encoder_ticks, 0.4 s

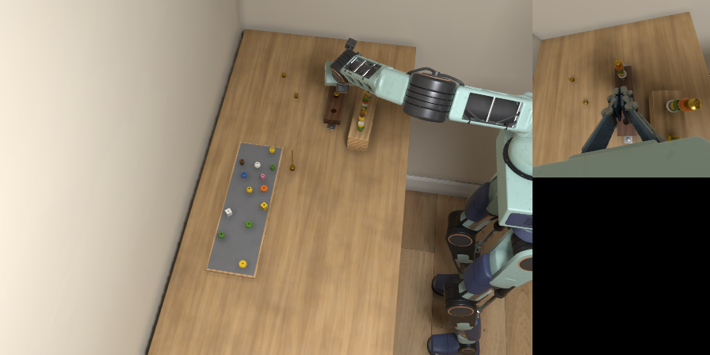R joints -25 62 -58 101 35 26 44, 545 -287 96, 10 -57 -82, -99 -16 -1, 1. Torso joints 439. Base. Camera 483 1000 1468, 13 -55 -83, -98 -18 -3
1759,2755,1392,3196,2448,2341,2552,1,439,0,0,2048

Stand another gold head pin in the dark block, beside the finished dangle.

1763,2761,1399,3195,2451,2334,2553,0,439,0,0,2048
